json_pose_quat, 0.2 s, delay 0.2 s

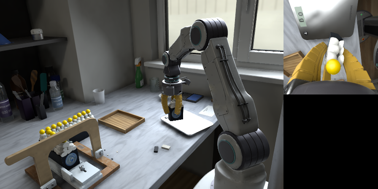R 419 -205 103, 0 0 -100, -100 10 0, 30. Camera -74 561 541, 62 -70 -36, -77 -64 -6
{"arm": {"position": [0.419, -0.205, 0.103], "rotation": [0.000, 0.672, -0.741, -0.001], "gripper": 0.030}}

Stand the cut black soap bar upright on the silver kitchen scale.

{"arm": {"position": [0.399, -0.279, 0.085], "rotation": [0.000, 0.608, -0.794, -0.002], "gripper": 0.025}}
